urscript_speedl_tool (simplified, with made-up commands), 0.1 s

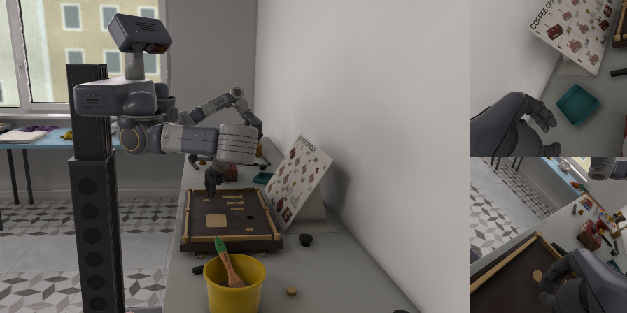R -75 473 1209, -1 100 3, -31 -3 95, 2, tips 15 39 124, 24 55 126, 6 56 125, -10 41 60, -21 40 55. L 91 376 1707, 0 100 0, -82 0 57, 21, tips 15 -29 124, 24 -65 126, 7 -65 126, -10 -40 66, -21 -39 60. Base. Camera 555, 1 26 96, 100 -2 0

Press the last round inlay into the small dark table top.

right: speedl(in_tool([-0.046, -0.284, -0.022, -0.02, -0.04, 0.16]), a=5)
right: rq_move(149)
right: set_thumb([0.000, 0.000, 0.000])
right: set_index([-0.006, 0.045, -0.008])
right: set_middle([-0.010, 0.019, -0.007])
right: set_ring([0.000, 0.000, 0.000])
right: set_little([0.000, 0.000, 0.000])
left: speedl(in_tool([0.005, -0.002, -0.003, 0.00, 0.00, 0.00]), a=5)
left: rq_move(199)
left: set_thumb([0.000, 0.000, 0.000])
left: set_index([0.000, 0.000, 0.000])
left: set_middle([0.000, 0.000, 0.000])
left: set_ring([0.000, 0.000, 0.000])
left: set_little([0.000, 0.000, 0.000])
set_base([0.000, 0.000, 0.00])
